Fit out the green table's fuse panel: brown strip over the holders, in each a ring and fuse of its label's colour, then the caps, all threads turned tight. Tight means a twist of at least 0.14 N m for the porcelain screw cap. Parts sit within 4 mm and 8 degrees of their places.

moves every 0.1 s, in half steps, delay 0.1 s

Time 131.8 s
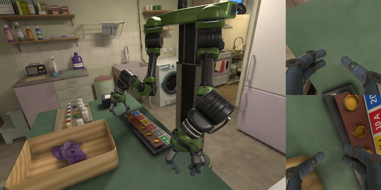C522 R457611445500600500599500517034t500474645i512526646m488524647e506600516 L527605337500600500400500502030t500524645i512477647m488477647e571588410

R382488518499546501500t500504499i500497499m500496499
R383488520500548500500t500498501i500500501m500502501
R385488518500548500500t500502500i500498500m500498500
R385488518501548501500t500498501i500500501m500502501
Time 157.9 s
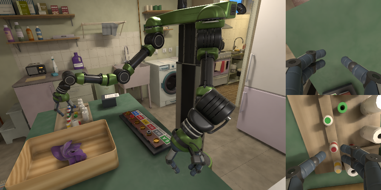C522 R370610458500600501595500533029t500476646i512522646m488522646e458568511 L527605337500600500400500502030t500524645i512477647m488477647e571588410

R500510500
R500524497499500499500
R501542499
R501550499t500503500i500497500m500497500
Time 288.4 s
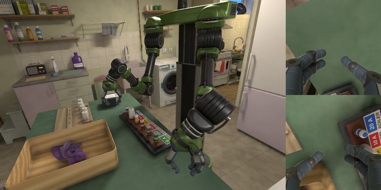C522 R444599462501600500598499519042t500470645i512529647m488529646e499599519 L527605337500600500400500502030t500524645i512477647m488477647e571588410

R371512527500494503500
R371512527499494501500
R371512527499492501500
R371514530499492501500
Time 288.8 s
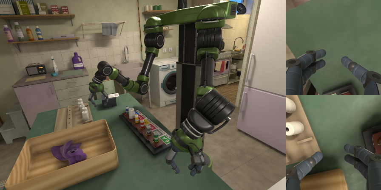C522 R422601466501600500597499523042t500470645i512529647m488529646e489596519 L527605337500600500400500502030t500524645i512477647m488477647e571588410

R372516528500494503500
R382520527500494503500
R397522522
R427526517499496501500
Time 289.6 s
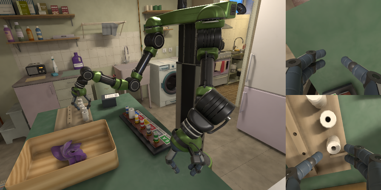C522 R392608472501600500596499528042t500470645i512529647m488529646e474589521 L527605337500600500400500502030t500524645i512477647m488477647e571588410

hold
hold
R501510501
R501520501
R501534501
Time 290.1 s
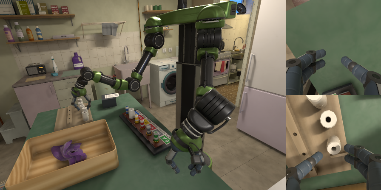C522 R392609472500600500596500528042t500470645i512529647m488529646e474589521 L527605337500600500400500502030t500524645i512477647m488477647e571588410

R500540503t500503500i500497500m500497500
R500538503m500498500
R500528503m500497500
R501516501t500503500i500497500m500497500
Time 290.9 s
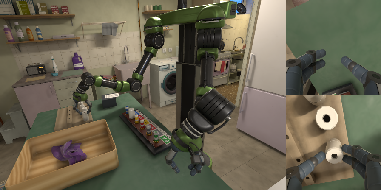C522 R392617471500600500596500528032t500475645i512524646m488524646e476591522 L527605337500600500400500502030t500524645i512477647m488477647e571588410

Rt500509497i500493498m500494498
Rt500514495i500490497m500491497
R502498504t500512496
R507486504i500490498m500490498
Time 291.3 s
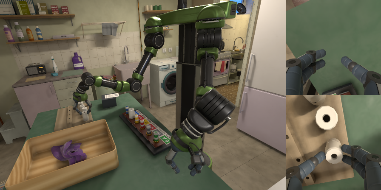C522 R392617471500600500596500528030t500476645i512523646m488523646e476591522 L527605337500600500400500502030t500524645i512477647m488477647e571588410

R517474502i500489497
R542460501501496501500
R571456500501492501500m500490497
R598456501500486500500
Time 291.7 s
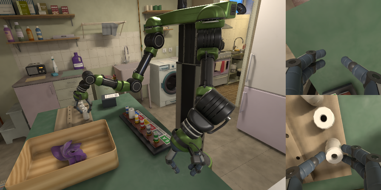C522 R395614472500600500596500528029t500477644i512523646m488523646e477592522 L527605337500600500400500502030t500524645i512477647m488477647e571588410

R615456500500482500500
R623458500500480500500
R626460500501480499500
R629462500500482497500
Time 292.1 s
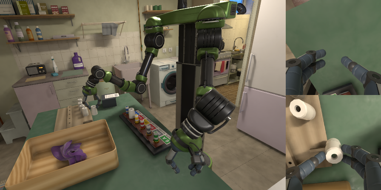C522 R412607471499600500593501537029t500477644i512523646m488523646e486597524 L528605337500600500400500502030t500524645i512477647m488477647e571588410

R629462500500482497500
R629462500500482497500
R629462500501482499500
R629464500501480499500
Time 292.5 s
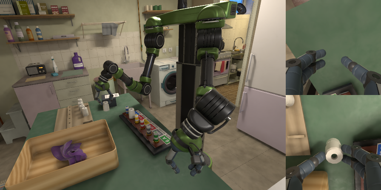C522 R434600471499600500588501547029t500477644i512523646m488523646e496601526 L527605337500600500400500502030t500524645i512477647m488477647e571588410

R627466501501480499500
R619472502500480497500
R606480501500484497500
R578496502
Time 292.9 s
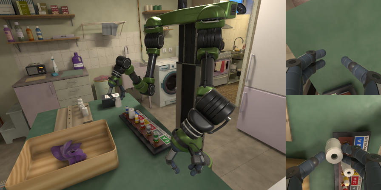C522 R455595471499600500583500556029t500477644i512523646m488523646e504603527 L528605337500600500400500502030t500524645i512477647m488477647e571588410

R551508501
R526512502499498499500
hold
hold
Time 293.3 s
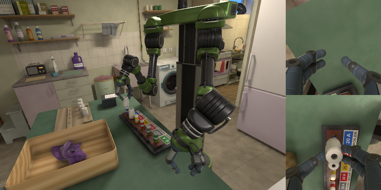C522 R466595470500600500580500560029t500477644i512523646m488523646e508605529 L528605337500600500400500502030t500524645i512477647m488477647e571588410

hold
R499514501501500496500
R499530501501500493500
R499548501501498493500
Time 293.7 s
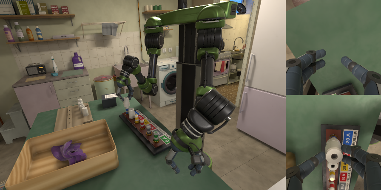C522 R466596470501600500580499560029t500477644i512523646m488523646e509605530 L528605337500600500400500502030t500524645i512477647m488477647e571588410

R500556503
R500550503
R502542504
R500530503
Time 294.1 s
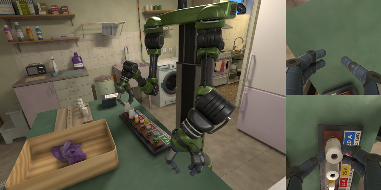C522 R466605470504600501579496561029t500477644i512523646m488523646e511607535 L527605337500600500400500502030t500524645i512477647m488477647e571588410

R502524504
R500514503
hold
hold
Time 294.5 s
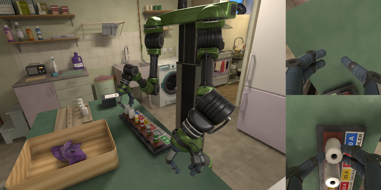C522 R466609470504600501579497561029t500476645i512523646m488523646e513607538 L528605337500600500400500502030t500524645i512477647m488477647e571588410

hold
R500500503500546500500
R500500503500584500500t500508499i500492498m500492498
R500498503500582500500t500503499i500497499m500497499
Rt500499500i500501500m500501500
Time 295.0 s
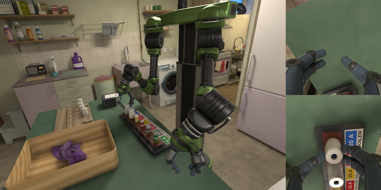C522 R466609470504600500590496544029t500476645i512523646m488523646e513607536 L528605337500600500400500502030t500524645i512477647m488477647e571588410

R500496503500518500500t500498500i500502500m500502500
R500494503t500497500i500504500m500503500
R500482503m500503500
R494466503t500497500i500503500m500503500
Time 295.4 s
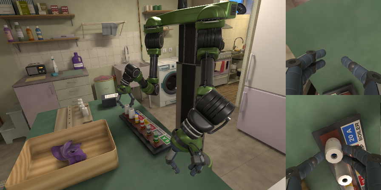C522 R466609470504600499597497524034t500474645i512525646m488525646e513607534 L527605337500600500400500502030t500524645i512477647m488477647e571588410

R476448508i500503500m500503500
R452438513t500498500m500503500
R421448520501502501500
R396466523
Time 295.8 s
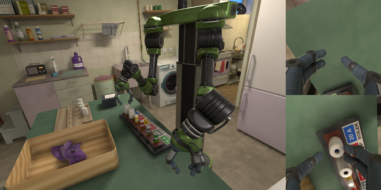C522 R463602471504600499597497524040t500471645i512529646m488528646e509605530 L528605337500600500400500502030t500524645i512477647m488477647e571588410

R381488528500504503500t500499500
R374500530
R372508531500504503500
R374512530
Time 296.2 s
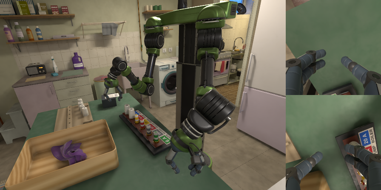C522 R444598475503600500597497522042t500470645i512529646m488529646e499602526 L527605337500600500400500502030t500524645i512477647m488477647e571588410

R374514530500502503500
R374514530500502503500
R374514530
R374512530500504503500
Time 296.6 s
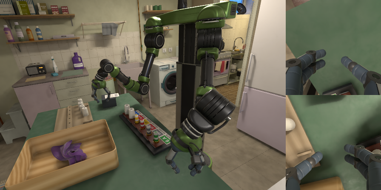C522 R422600479503600500598497521042t500470645i512529646m488529646e489599526 L527605337500600500400500502030t500524645i512477647m488477647e571588410

R374514530499504504500
R377514530
R386520528499502504500
R402522523500502503500
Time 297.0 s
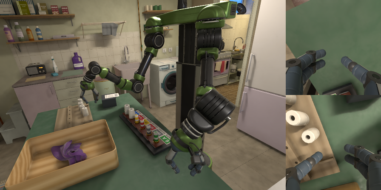C522 R401603484502600500598498519042t500470645i512529646m488529646e479594526 L527605337500600500400500502030t500524645i512477647m488477647e571588410

R430526517
R458526510
R483520506
hold
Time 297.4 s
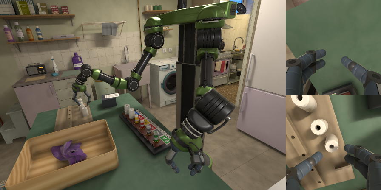C522 R387607487501600500598499518043t500470645i512529646m488529646e472590527 L527605337500600500400500502030t500524645i512477647m488477647e571588410

hold
hold
hold
R501510501
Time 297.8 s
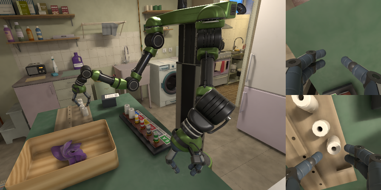C522 R386609487501600500598499518043t500470645i512529646m488529646e472590527 L527605337500600500400500502030t500524645i512477647m488477647e571588410

R501520501
R501534501
R501538501499502501500t500503500i500497500m500497500
R500538503i500498500m500498500
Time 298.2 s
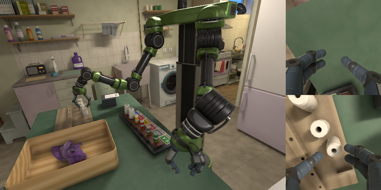C522 R386612487501600500598499518042t500470645i512529646m488529646e473591527 L527605337500600500400500502030t500524645i512477647m488477647e571588410

R500530503i500497500m500497500
Rt500503500i500497500m500497500
R501506501t500507499i500494499m500493499
Rt500502500i500498500m500498500
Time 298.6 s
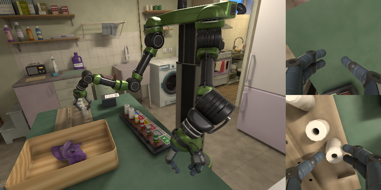C522 R386617487500600500599500517035t500473645i512526646m488526646e475592528 L527605337500600500400500502030t500524645i512477647m488477647e571588410

Rt500502500i500497500m500497500
Ri500499500m500499500
Rt500507499i500495499m500495499
Rt500512497i500492498m500492498
R501498501t500512496i500491497m500491497
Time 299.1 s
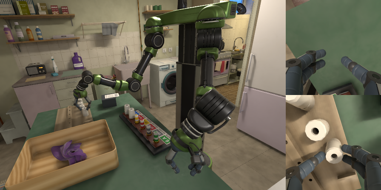C522 R386617487500600500599500517030t500476645i512524646m488524646e475592528 L527605337500600500400500502030t500524645i512477647m488477647e571588410

R508486500t500512496i500490497m500489497
R521472492500498500500i500489497
R549462480500492500500
R578458466500484500500
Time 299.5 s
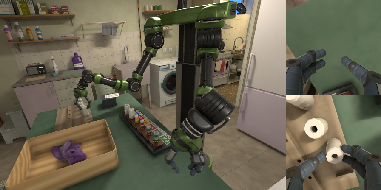C522 R388615486500600500598500518028t500478645i512523646m488523646e475592528 L527605337500600500400500502030t500524645i512477647m488477647e571588410

R604460453500478500500
R617462445500474500500
R625466442501474499500
R627468440501474499500
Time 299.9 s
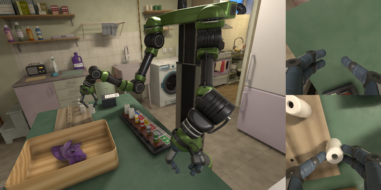C522 R405608478499600500595501530028t500478645i512523646m488523646e482596526 L528605337500600500400500502030t500524645i512477647m488477647e571588410

R630468440500474500500
R630470440499474499500
R628468442499474499500
R628468442500474497500
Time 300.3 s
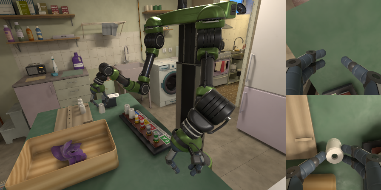C522 R426603468499600500590501544028t500478645i512523646m488523646e491599524 L527605337500600500400500502030t500524645i512477647m488477647e571588410

R627468440501474499500
R627468440501474499500
R627470440499474499500
R627470443499474499500
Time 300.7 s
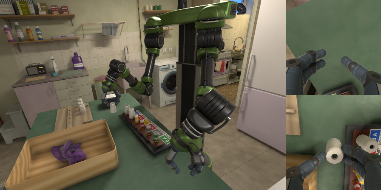C522 R448598457499600501582500557028t500478645i512523646m488523646e499600520 L527605337500600500400500502030t500524645i512477647m488477647e571588410

R627470443499474499500
R627472443500472497500
R620480445500474497500
R609490451500476497500
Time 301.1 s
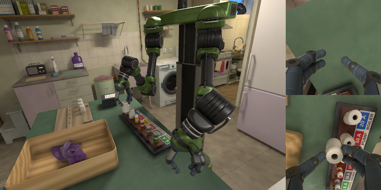C522 R469593447500600500572500569028t500478645i512523646m488523646e505599515 L528605337500600500400500502030t500524645i512477647m488477647e571588410

R579508465500484500500
R549520480
R522520494
hold
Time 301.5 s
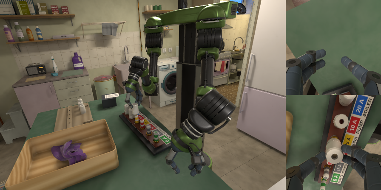C522 R482595441499600501566500576028t500478645i512523646m488523646e511599513 L528605337500600500400500502030t500524645i512477647m488477647e571588410

R501502501499500499500
hold
hold
hold
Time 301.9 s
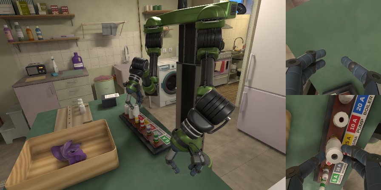C522 R483596440500600500565500576028t500478645i512523646m488523646e511600514 L527605337500600500400500502030t500524645i512477647m488477647e571588410

R502514504499500499500
R502530504498500496500
R502548504
R502554504
R502550504
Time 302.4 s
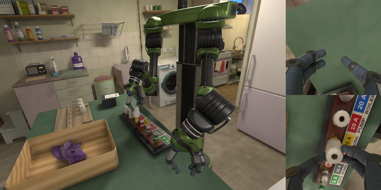C522 R483600441502600500565499576028t500478645i512523646m488523646e512601516 L528605337500600500400500502030t500524645i512477647m488477647e571588410

R502540504
R500530503
R500524503
hold
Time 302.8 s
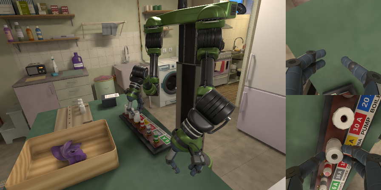C522 R483607441502600500565499576028t500478645i512523646m488523646e513603521 L528605337500600500400500502030t500524645i512477647m488477647e571588410

hold
hold
R502500504500540500500
R502500504500580500500
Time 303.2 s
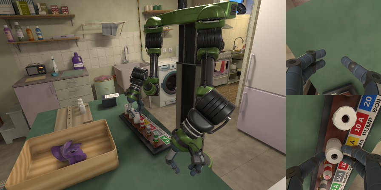C522 R483609441502600500565499576028t500477645i512523646m488523646e513603522 L527605337500600500400500502030t500524645i512477647m488477647e571588410

R502500504500610500500
R500500503500614500500t500509497i500493498m500493498
R500498503500584503500t500503499i500498499m500498499
Rt500499500i500501500m500501500
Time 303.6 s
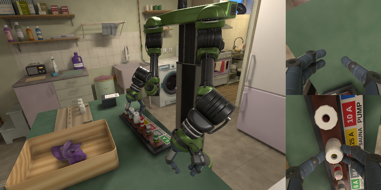C522 R483609441502600499594499534028t500477645i512522646m488523646e514602517 L527605337500600500400500502030t500524645i512477647m488477647e571588410

R500496503t500498500i500502500m500502500
R500492503500504500500t500497500i500503500m500503500
R499480504i500503500m500503500
R495464506t500497500i500503500m500503500
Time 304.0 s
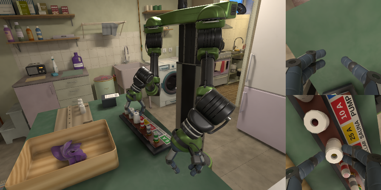C522 R483609441501600499599500515033t500474645i512525646m488525646e515601515 L528605337500600500400500502030t500524645i512477647m488477647e571588410

R478446515t500497500i500503500m500503500
R456436527
R425446542500502500500t500498500i500502500m500502500
R401464556
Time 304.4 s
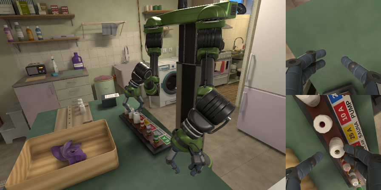C522 R480601443501600499599499514040t500471645i512528646m488528646e513599512 L528605337500600500400500502030t500524645i512477647m488477647e571588410

R388486565t500499501
R382498568500502500500
R382506568501504501500
R384508569
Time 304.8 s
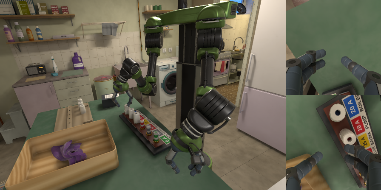C522 R462597452501600499599499513042t500470645i512529646m488529646e505599514 L527605337500600500400500502030t500524645i512477647m488477647e571588410

R382510568
R382510568
R382508568500502500500
R382508568
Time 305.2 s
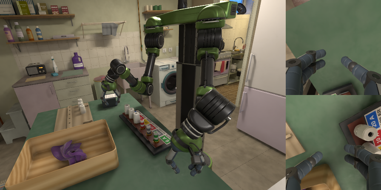C522 R442599463501600500599499512042t500470646i512529646m488529646e498599519 L528605337500600500400500502030t500524645i512477647m488477647e571588410

R382508568500504503500
R382510568
R382508568
R382508568500502500500
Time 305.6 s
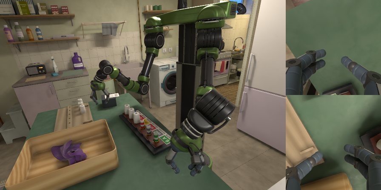C522 R422601474501600500599499510042t500470646i512529646m488529646e489597523 L527605337500600500400500502030t500524645i512477647m488477647e571588410

R382508568500502500500
R382510568
R382510568500502503500
R385512568500504503500
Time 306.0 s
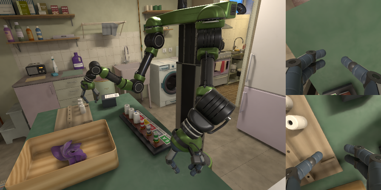C522 R402602485501600500600499509042t500470646i512529646m488529646e479594526 L527605337500600500400500502030t500524645i512477647m488477647e571588410

R393514562
R407520556
R433524539
R460526525
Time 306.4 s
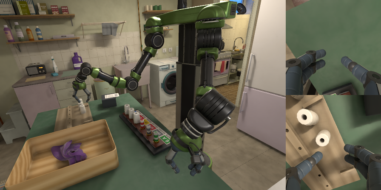C522 R383605495501600500600499508042t500470646i512529646m488529646e470589529 L527605337500600500400500502030t500524645i512477647m488477647e571588410

R482518513
hold
R500502503
hold
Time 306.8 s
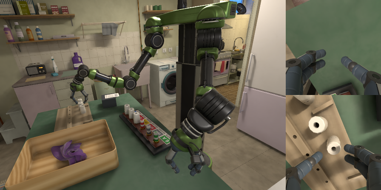C522 R378609498501600500600499508042t500470646i512529646m488529646e468588531 L527605337500600500400500502030t500524645i512477647m488477647e571588410

hold
hold
R501508501
R501520501500502500500
R501532501
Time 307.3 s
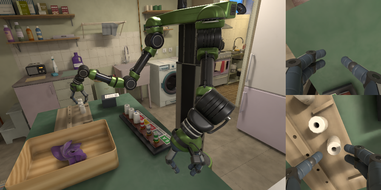C522 R377610498500600500600500508042t500470646i512529646m488529646e468588531 L527605337500600500400500502030t500524645i512477647m488477647e571588410

R501538501t500503500i500497501m500497501
R501536501t500504499i500498500m500498500
R501528501t500503500i500498500m500497500
R501516501t500504499i500497499m500497499
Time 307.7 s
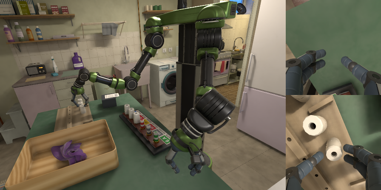C522 R378616498501600500600499507038t500472645i512527647m488528647e469589531 L527605337500600500400500502030t500524645i512477647m488477647e571588410

R501506501t500508498i500494499m500494499
Rt500499500i500499500m500499500
Rt500499501i500498501m500497501
Rt500501500i500499500m500499500
